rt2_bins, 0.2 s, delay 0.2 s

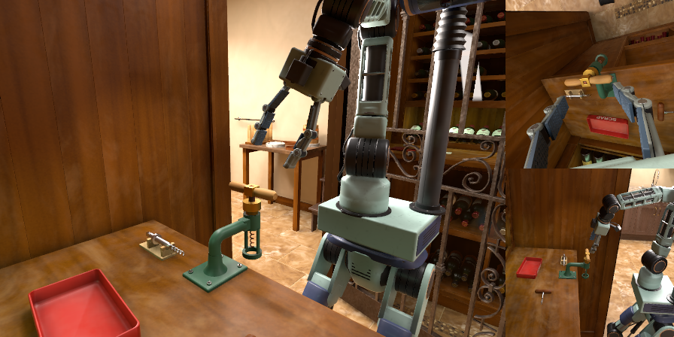R 374 -36 244, 20 -39 -90, -2 92 -40, 82. Base. Camera 821 349 338, -69 -69 -23, -71 71 0

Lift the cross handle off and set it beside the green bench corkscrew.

0 131 120 122 151 123 72 137 128 128 128
